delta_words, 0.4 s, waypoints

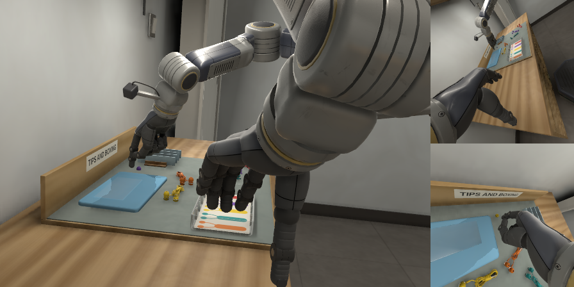R -135 260 929, 10 99 -13, -61 16 77, 0, tips 32 78 94, 28 110 122, 6 40 64, -10 38 59, -22 37 55. L 53 168 383, -6 98 19, 30 20 -93, 96, tips 15 12 123, 21 -106 124, 4 -106 125, -13 -107 122, -28 -104 102. Base. Camera 313, 2 21 98, 100 -8 0

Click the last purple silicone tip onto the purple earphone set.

R left 27 down 17 away 4t500500500i500499500m500500500r500500500l500500500 L right 0 B500500500
